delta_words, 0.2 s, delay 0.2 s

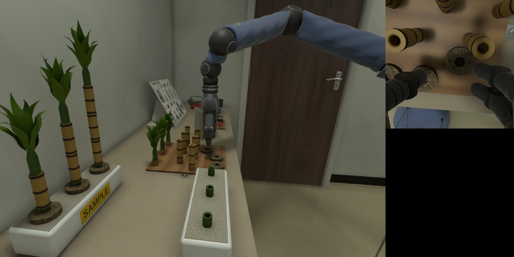R 69 265 752, 1 100 -1, 11 1 99, 61, tips 0 -43 176, 15 41 178, -15 41 178. Base. Camera 344, 0 29 96, 100 -1 0

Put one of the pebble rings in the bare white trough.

R left 8 down 22 away 17 tipaway 1 cw 1t500500500i500500500m500501500 B500500500
